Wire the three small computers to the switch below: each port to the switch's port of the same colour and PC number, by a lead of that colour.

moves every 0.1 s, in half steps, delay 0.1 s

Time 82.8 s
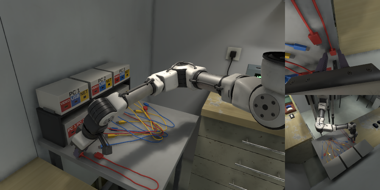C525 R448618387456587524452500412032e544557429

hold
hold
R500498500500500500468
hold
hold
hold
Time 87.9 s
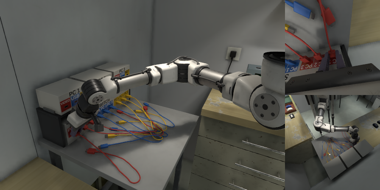C525 R439610404457587524452500412020e546552430

hold
R494502503
hold
R502496498
R509490495
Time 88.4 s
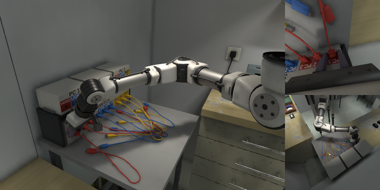C525 R438610405457587523452500412032e545552430

R519480490
R539462478
R554452470500498500468e535472516
R565460461500486500500e548476519
R567476457500472500500e556482520
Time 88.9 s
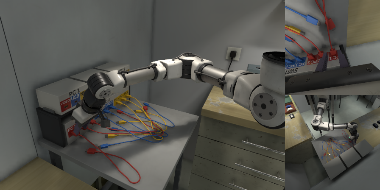C525 R446603401457587523453500412032e550549432

R569490453500462502500e564492519
R571496453500462500500
R565496457500466500500
R552502461500470500500
R529510477500480500500
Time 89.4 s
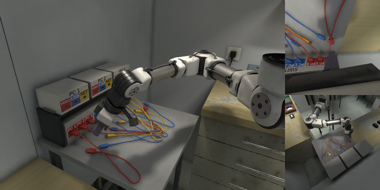C525 R463600390451587510480500402000e565547437

R507516489
R498514496
R498506500
hold
R500500500500498500500
R500500500
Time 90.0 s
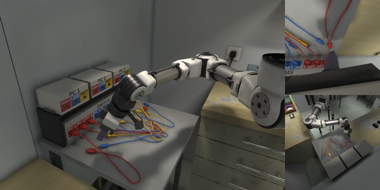C525 R467602387451587506488500401000e568549437

hold
R498500500
R488504501500502500500
R476512501500504500500e476502495
R461528504500504500500e465510492
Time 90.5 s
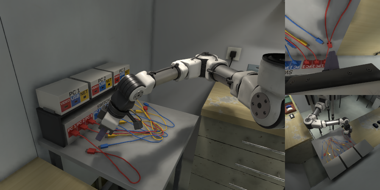C525 R465603387451587506488500401000e568549437

R453544505500504500500e459520490
R455556505e461532488
R463556506e473530491
R477544508
R489526509
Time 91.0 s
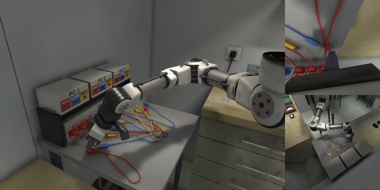C525 R455615388451587507486500401000e559554435

R500512516
R508504519500500500532
R506500515
hold
hold
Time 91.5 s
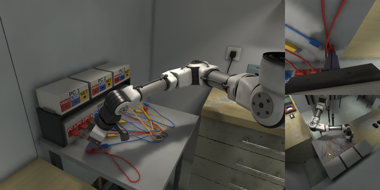C525 R455617391451587507486500401008e560556435

hold
hold
hold
hold
hold
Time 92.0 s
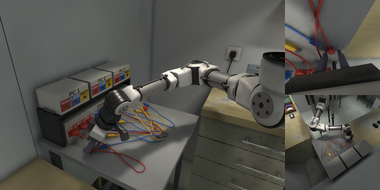C525 R455617391451587507486500401032e560556435

R502502504500494500500
R503506506500488500500
R505514507500490500500
R504518500
R502514498
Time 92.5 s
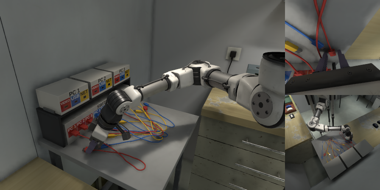C525 R456619392451587504492500400032e562556435

hold
hold
R500500500500500500468
hold
hold
hold
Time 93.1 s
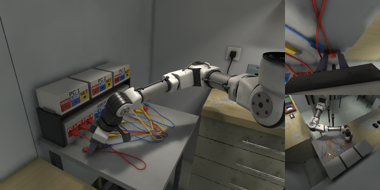C525 R456620392450587504492500400022e562557435

hold
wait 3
R508488499
R515476496e512480505
R516468486
R517464478
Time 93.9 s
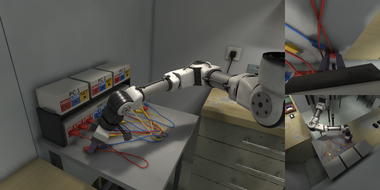C525 R458618392450587504492500400020e563556436

R524452479
R533438490
R531428495500504500500e525456509
R522426500500510500500e512452505
R506432503500520500500
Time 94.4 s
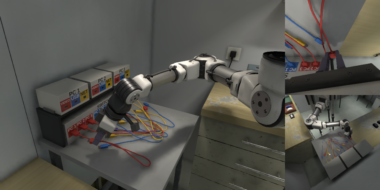C525 R464604388450587505491500400020e567549437

R495438506500530498500
R483444506500538498500
R477446510500540500500e451464487
R472454513500536500500e453464485
R466460518500530500500e457472485
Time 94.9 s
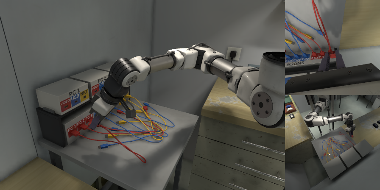C525 R463590389453587516469500405020e560539435

R453472525500518500500e461482486
R442482530e467492488
R449492529e475500491
R464498520e483504494
R481500510e492500497
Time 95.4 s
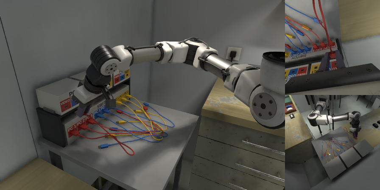C525 R451582395457587524452500412020e551535432

hold
hold
hold
hold
hold
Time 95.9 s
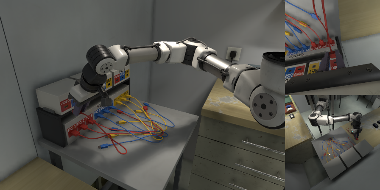C525 R448582396457587524452500412020e550535432

hold
hold
R491496505
R485494510498500498500
R476494514
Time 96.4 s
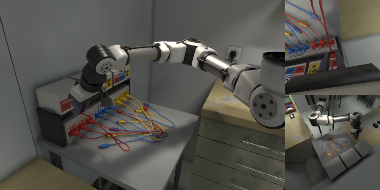C525 R448581397457587524452500412020e550535431

R474496513
R479496512
R483498510
R487500509
R487502507502500502500
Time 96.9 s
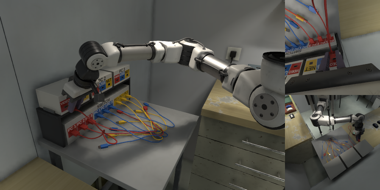C525 R442580400457587523452500412020e546535430

R487502507
R485502510502500502500
R481504512502500504500
R478506514
R483506512
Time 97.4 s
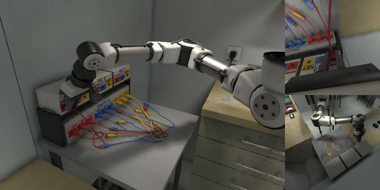C525 R440580401457587524453500412020e545536430

hold
R483506512
hold
R489504509502500504500e502494500
R495502506502500502500
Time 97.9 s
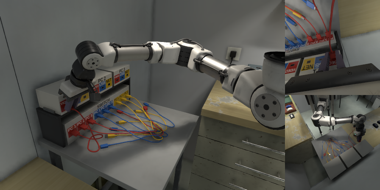C525 R440580401457587523452500412020e544536429

R500500504
R502500502500500500500
R502500500
hold
hold
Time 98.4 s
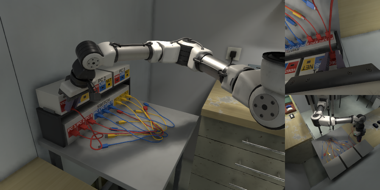C525 R440580401457587523453500412020e545535429

hold
hold
R498500504
R495500506500500500512
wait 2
R495500506
hold
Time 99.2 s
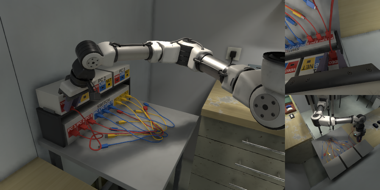C525 R439580402457587523453500412032e545535429

R509490495
R521480488
R540466484500498500500
R556460482500494500495
R567468491500482500500e562486521
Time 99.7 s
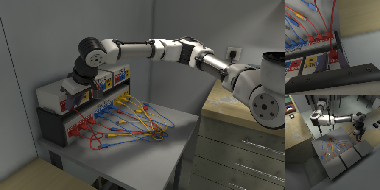C525 R443577400457587523453500412032e547534430

R570486504500468500500e584502527
R573498512500462500500e595518528
R573502514500460500500e598528525
R575502514500460500500e599530519
R575502514498460500500e599532513
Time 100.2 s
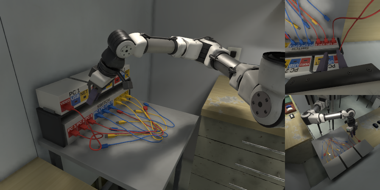C525 R459573400452587513473500404027e568535437

R575502516498462500500e598532507
R575502516500462500500
R575500514500460500500
R575500514500460500500
R571504514500462500500
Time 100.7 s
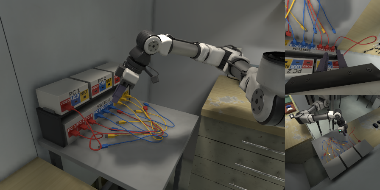C525 R479573404451587496508500400027e592544438

R561506511500468500500
R536512504500478500500
R514518502
R500516500500496498500
R498506500
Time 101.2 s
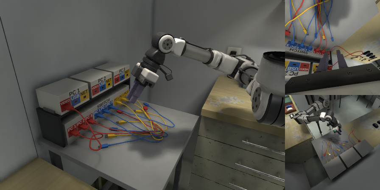C525 R493575407453586483534500406027e605552436

hold
hold
R494510499e498500502
R486524497e492502501
R475546491e482514502
